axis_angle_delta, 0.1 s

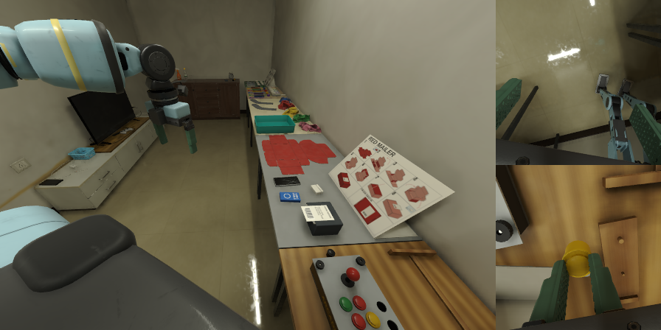R 342 -393 127, -7 -5 -100, 53 -85 0, 22. L 420 425 408, 0 0 -100, 0 -100 0, 110. Base. Camera 126 40 650, 72 37 -59, 45 -89 0

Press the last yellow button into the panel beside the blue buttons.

right position: -1.8 6.2 0.1; rotation: 0.98 0.20 -0.09 0.3; gripper: 1.2
left position: 0.0 0.0 0.2; rotation: -0.05 -0.99 -0.10 0.2
base: 0.0 0.0 0.0
